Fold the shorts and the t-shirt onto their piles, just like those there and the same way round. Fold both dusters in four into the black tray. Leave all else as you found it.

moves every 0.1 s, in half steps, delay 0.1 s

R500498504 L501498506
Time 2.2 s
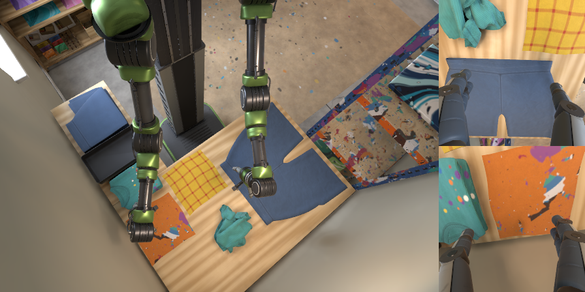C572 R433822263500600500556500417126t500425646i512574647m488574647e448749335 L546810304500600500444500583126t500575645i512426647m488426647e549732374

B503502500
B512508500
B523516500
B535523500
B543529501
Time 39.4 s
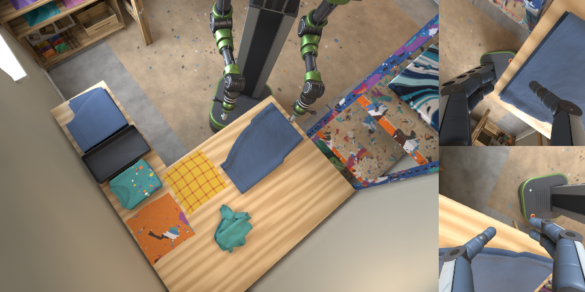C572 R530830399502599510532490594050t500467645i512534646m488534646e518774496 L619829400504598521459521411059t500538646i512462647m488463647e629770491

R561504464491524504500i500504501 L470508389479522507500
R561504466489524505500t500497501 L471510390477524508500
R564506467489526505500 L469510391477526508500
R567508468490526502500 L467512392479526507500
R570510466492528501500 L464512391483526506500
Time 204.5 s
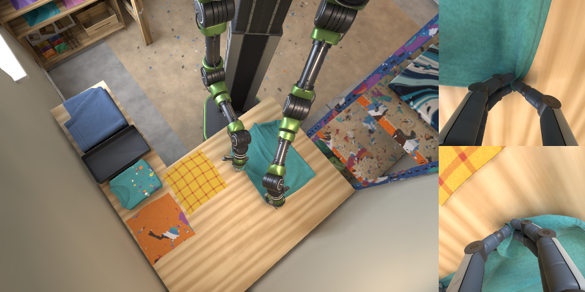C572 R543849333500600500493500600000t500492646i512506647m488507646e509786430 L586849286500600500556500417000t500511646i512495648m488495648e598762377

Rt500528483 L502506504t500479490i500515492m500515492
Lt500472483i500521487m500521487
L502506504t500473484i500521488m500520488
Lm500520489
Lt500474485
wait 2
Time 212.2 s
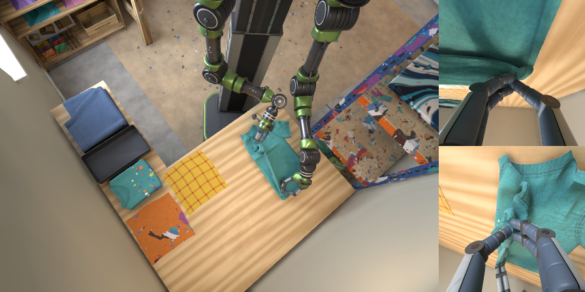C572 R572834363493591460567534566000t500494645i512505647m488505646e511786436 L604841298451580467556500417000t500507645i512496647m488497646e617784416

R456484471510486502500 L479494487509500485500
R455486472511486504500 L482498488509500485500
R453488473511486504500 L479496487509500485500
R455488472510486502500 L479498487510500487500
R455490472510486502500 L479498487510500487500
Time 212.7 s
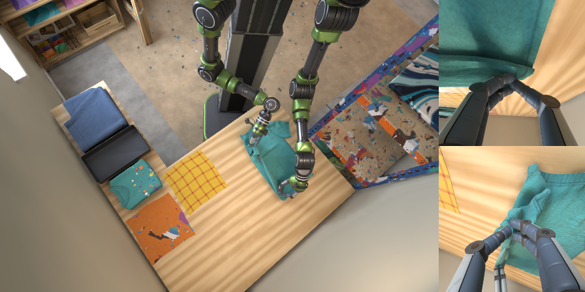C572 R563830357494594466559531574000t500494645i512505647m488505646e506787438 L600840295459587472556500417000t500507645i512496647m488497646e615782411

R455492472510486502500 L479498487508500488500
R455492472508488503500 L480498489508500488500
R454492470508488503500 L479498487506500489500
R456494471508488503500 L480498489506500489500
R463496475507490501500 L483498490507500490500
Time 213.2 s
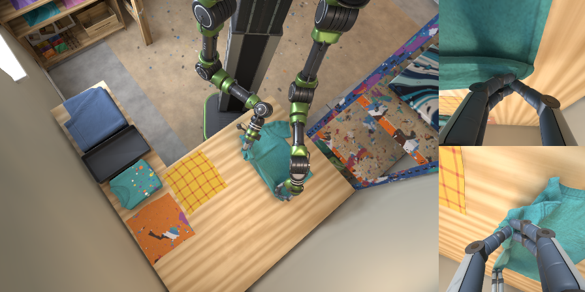C572 R554828351495596473551526582000t500494645i512505647m488505646e503787440 L596840292467592478556500417000t500507645i512496647m488497646e612780405

R470498483505492502500 L486500493506500493500
R481500491
hold
hold
hold
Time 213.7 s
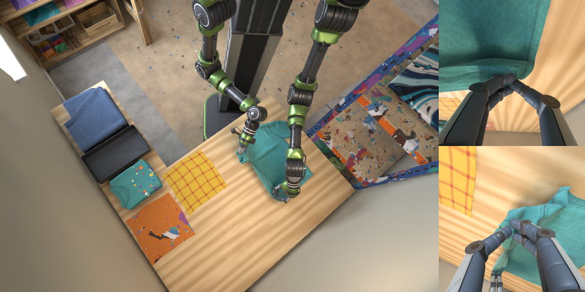C572 R548828347496597476547523585000t500494645i512504647m488505646e503787441 L593839291472594481556500417000t500507645i512496647m488497646e611779401

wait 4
L500500500
R497504499 L497502499
R493508494 L495504498501500497500
R485516487503498501500 L489508494503500497500
R476524480 L485510491504500494500
R472530476505496502500 L479512487505500491500
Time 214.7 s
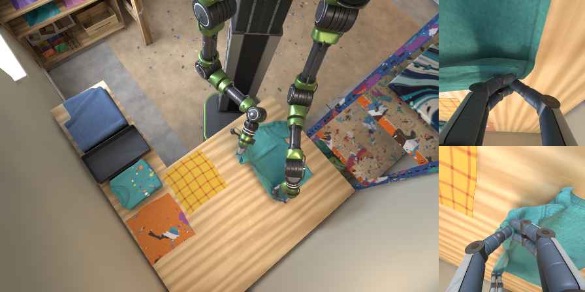C572 R547828346495597476547523585000t500494645i512504647m488505646e503787441 L593840290472594481556500417000t500507645i512496647m488497646e610778400

R473532473505496502500 L478514486508500488500
R484524483502498504500 L483512490
R499510498495504502500 L494506496500500500500
R516494512488508503500 L504500505493500510500
R530482524484512503500 L513494510490500513500
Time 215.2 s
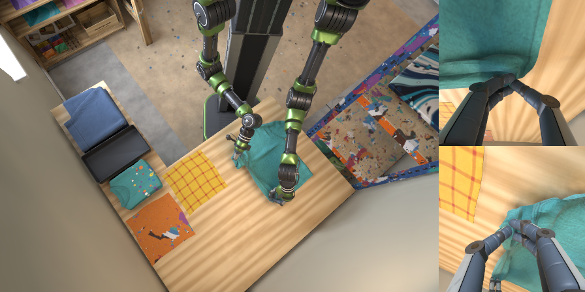C572 R542834341494597478545522587000t500494645i512504647m488505646e504787440 L589842288478596485556500417000t500507645i512496647m488497646e607775395

R539478529483512501500 L515492515489500514500
R543480531485510500500 L517494514490500513500
R543484531487510499500 L516496512490500513500
R543488531487510499500 L516496511491500515500
R543494531487510499500 L516498512491500515500
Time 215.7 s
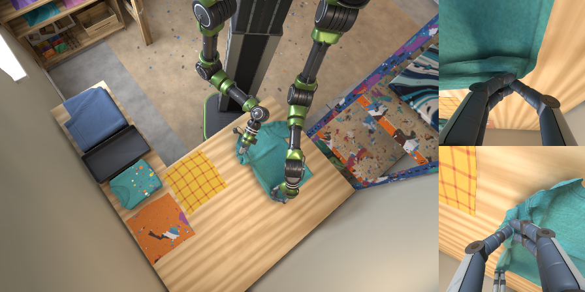C572 R550829346491594468551532580000t500494645i512504647m488505646e504787440 L592841290469592479556500417000t500507645i512496647m488497646e611779401

R543500531487510499500 L516500512489500516500
R543508531487510499500 L515502513489500514500
R544512531488512499500 L514504511490500513500
R543518531488510499500 L511504510490500513500
R543520531488510499500 L513506510490500513500
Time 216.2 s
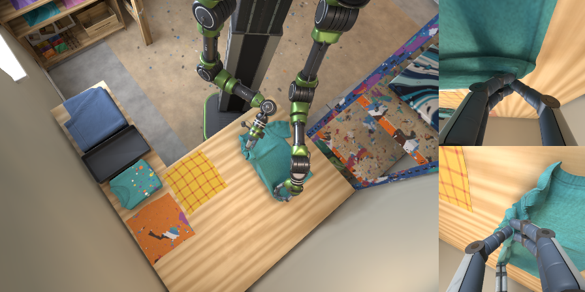C572 R559829352488591460557539572000t500494645i512505647m488505646e505787438 L595841292459587472556500417000t500507645i512496647m488497646e614781407

R540524530488510497500 L513506510490500513500
R539526529488512497500 L512508512490500513500
R536530528489512496500 L514506511489500516500
R535534528492510497500 L514508511489500516500
R533536525494508496500 L515512513489500516500
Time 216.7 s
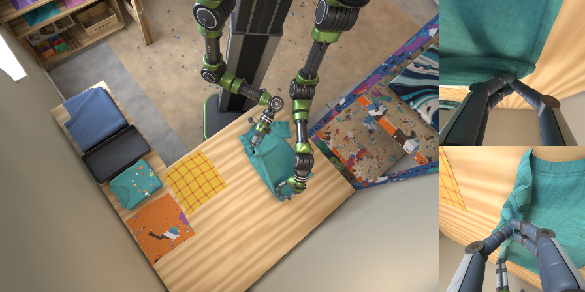C572 R567834358486587453563544563000t500494645i512505647m488504646e510787436 L598842293451581467556500417000t500507645i512496647m488497646e615783412

R530540524495508498500 L514514511489500516500
R524538520495506498500 L511514510490500513500
R518534516497506497500 L510512509491498510500
R511524510497504497500 L507510506494498507500
L504506505
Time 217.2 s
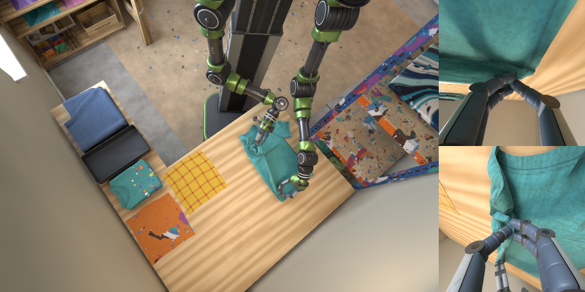C572 R573841362485585450567546558000t500494645i512505647m488504646e516786434 L600844295443572461556500417000t500507645i512496647m488497646e617784415

R499506503
hold
hold
hold
Rt500525485m500482491
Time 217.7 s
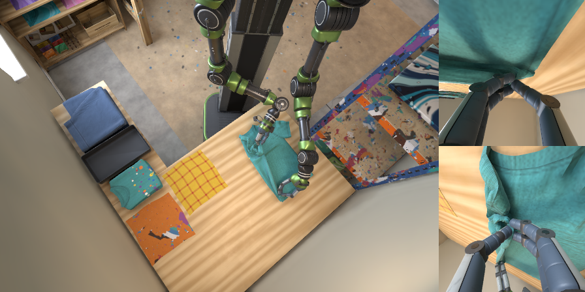C572 R574843363485585449568546557000t500494645i512505647m488504646e517786433 L601844295442571460557500418000t500507645i512496647m488497646e617784416

Rt500515491i500488493m500491495
Rt500495498i500506498m500507499
Rt500483501i500513499m500519501
Rt500480501i500521500m500521501
Rt500480502i500520501m500518502
Rt500491501i500511501m500508501
Rt500497500i500503500m500502500
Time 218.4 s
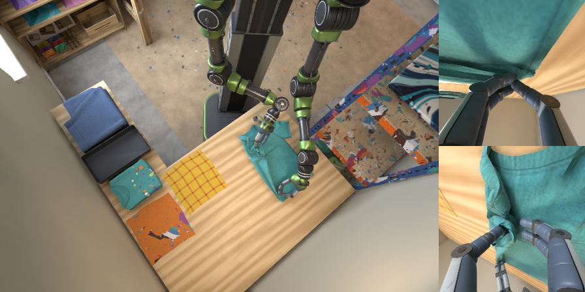C572 R574843363485585449568546557033t500474645i512524646m488525647e517786433 L601844295442571460557500418000t500507645i512496647m488497646e617784416

Rt500501500
Ri500499500
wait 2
R501502502
R505500506
R512498512
R516492521
R517484528
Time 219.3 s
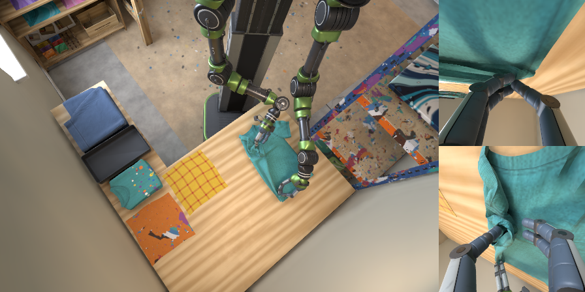C572 R575843364485585449568546557034t500474645i512525646m488525646e517786433 L601844295442571460557500418000t500507645i512496647m488497646e617784416

R510474528504498500500
R502478519
R498486510
hold
hold
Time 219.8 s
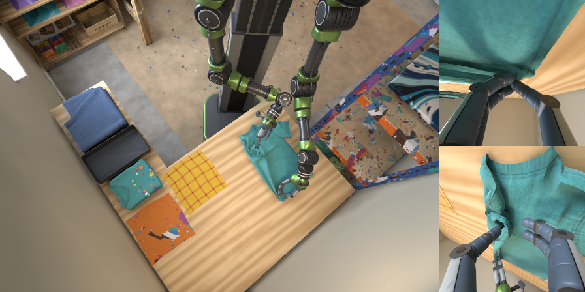C572 R577839367486586451568545558034t500474645i512525646m488525646e517786434 L601844295442571460557500418000t500507645i512496647m488497646e617784416

hold
R498498501503492501500
R497492497506486504500
R492484493510474507500
R491480489512466508500
R490480487513462510500
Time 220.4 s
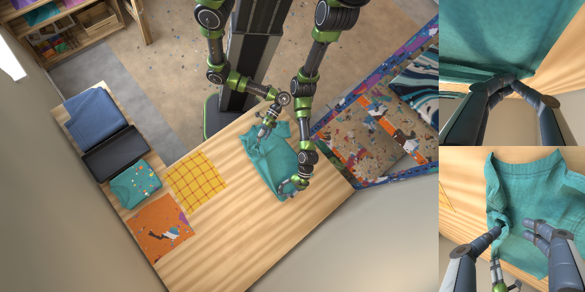C572 R577837367487587452563544564034t500474645i512525646m488525646e515786435 L601844295442571460557500418000t500507645i512496647m488497646e617784416

R489482485515460509500
R489482485516460511500
R486486484516460511500
R487490486514460511500
R486494484513460510500
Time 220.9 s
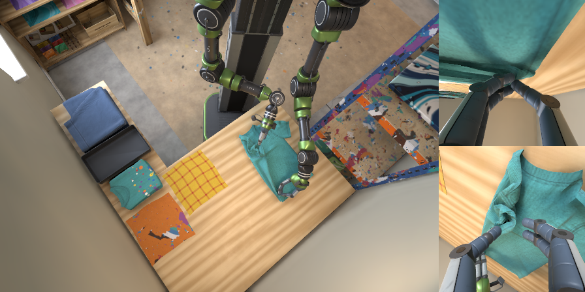C572 R575833364493591460539539584034t500474645i512525646m488525646e507787437 L601844295442571460557500418000t500507645i512496647m488497646e617784416

R486496482515458509500
R483500481515458509500
R480504480516458506500
R478508479514458507500
R479508477514458507500
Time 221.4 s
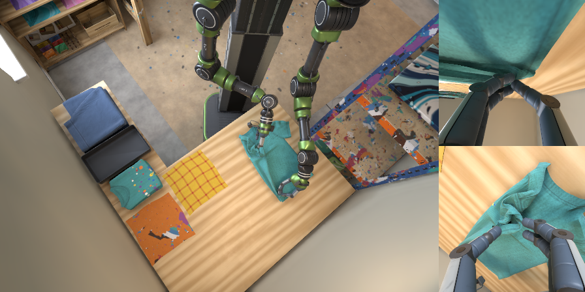C572 R572833360498595469509531595034t500474645i512525646m488525646e502787440 L601844295442571460557500418000t500507645i512496647m488497646e617784416

R478512475514458507500
R479512477516460506500
R479514479516460506500
R484516483513460505500
R488522488511462506500
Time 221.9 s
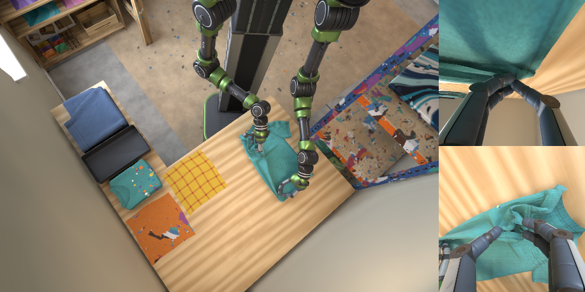C572 R567835355500598481479519596034t500474645i512525646m488525646e501786442 L601844295442571460557500418000t500507645i512496647m488497646e617784416

R492540493509474505500
R496554495507486501500
R497558499504496500500
R498548501
R499530503
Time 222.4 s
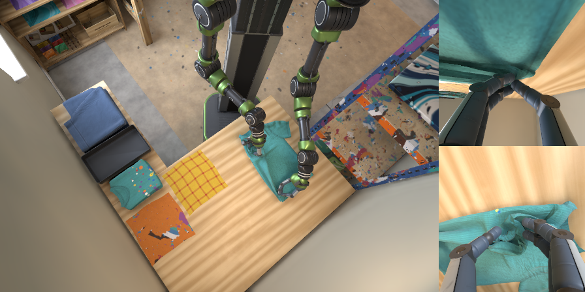C572 R566843353501599488462512592034t500474645i512525646m488525646e502787442 L601844295442571460557500418000t500507645i512496647m488497646e617784416

hold
hold
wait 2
Rt500504500i500496500m500496500
Rt500505500i500495500m500495500
Rt500505500
